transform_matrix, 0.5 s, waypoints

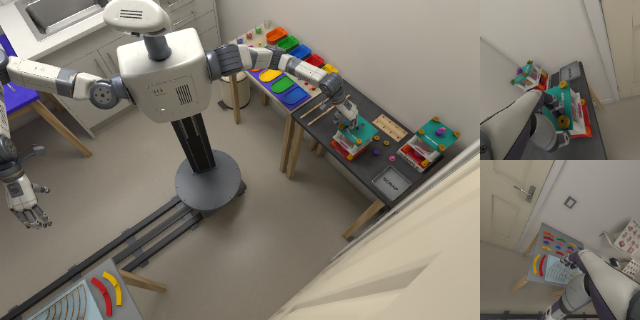R 390 -487 404, 0 0 -100, 100 0 0, 96, tips 15 -12 123, 21 106 124, 4 106 125, -13 107 122, -28 104 102. L 294 657 165, -1 -1 -100, -75 -66 1, 32, tips 15 -23 124, 24 -71 125, 7 -70 125, -10 -40 66, -21 -38 59. Base. Camera 891 60 1276, -46 9 -88, 30 95 -6
right matrix: -0.001 1.000 0.000 0.390 1.000 0.001 0.001 -0.487 0.001 0.000 -1.000 0.404; gripper: 0.096; thumb: 0.015 -0.012 0.123; index: 0.021 0.106 0.124; middle: 0.004 0.106 0.125; ring: -0.013 0.107 0.122; little: -0.028 0.104 0.102
left matrix: 0.665 -0.747 -0.008 0.294 -0.747 -0.665 -0.007 0.657 0.000 0.010 -1.000 0.165; gripper: 0.032; thumb: 0.015 -0.023 0.124; index: 0.024 -0.071 0.125; middle: 0.007 -0.070 0.125; ring: -0.010 -0.040 0.066; little: -0.021 -0.038 0.059
base: 0.000 0.000 0.000

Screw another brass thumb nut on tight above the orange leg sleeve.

right matrix: -0.001 1.000 0.000 0.390 1.000 0.001 0.001 -0.487 0.001 0.000 -1.000 0.405
left matrix: 0.995 0.100 -0.004 0.293 0.100 -0.995 -0.009 0.655 -0.005 0.009 -1.000 0.166; gripper: 0.024; thumb: 0.015 -0.027 0.124; index: 0.024 -0.067 0.125; middle: 0.007 -0.065 0.125
